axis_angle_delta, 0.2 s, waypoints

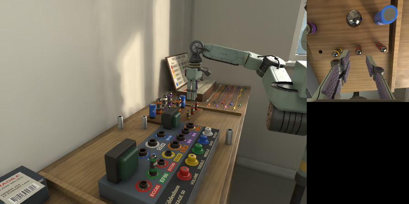R 618 -230 135, 0 1 -100, -12 -99 -1, 36. Base. Camera 339 727 432, 45 -83 -32, -88 -47 -1

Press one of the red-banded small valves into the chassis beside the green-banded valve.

position: 0.1 -0.2 -1.6; rotation: -0.85 -0.53 -0.08 0.3
base: 0.0 0.0 0.0
